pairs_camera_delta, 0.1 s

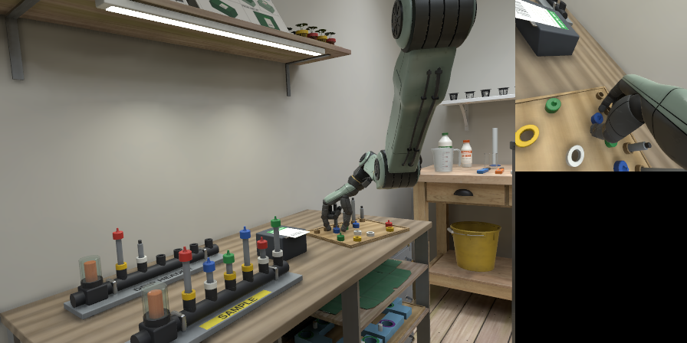R 286 202 1356, 3 99 10, -94 -1 34, 18, tips 20 30 149, 20 83 151, 8 52 89, -13 49 79. Base. Camera 378, -6 -99 -10

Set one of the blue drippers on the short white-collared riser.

position x=+0 y=+0 z=+0 rotation rx=+0.1 ry=+0.0 rz=+0.0 grip=-1 thumb thumb_x=+0 thumb_y=+1 thumb_z=+0 index index_x=+0 index_y=-2 index_z=+0 middle middle_x=+0 middle_y=+0 middle_z=+0 ring ring_x=+0 ring_y=+0 ring_z=-1 | base forward=+0 left=+0 turn_left=+0.0
